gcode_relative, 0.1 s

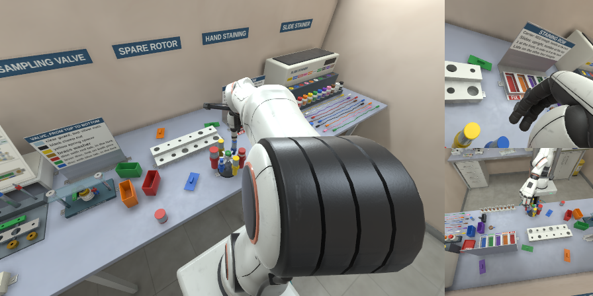R 493 -252 202, 0 -1 -100, 76 -65 1, 40, tips 21 36 177, 34 97 178, 9 97 178, -14 56 90, -30 56 82. Base. Head -32 45. Camera 10 113 702, 60 -37 -70, -52 -85 0

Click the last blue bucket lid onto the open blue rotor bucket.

G91 G1 X0.0 Y0.0 Z0.0 A0.0 B0.0 C0.0 S40.4
M100 (ring) 0.1 0.4 1.2
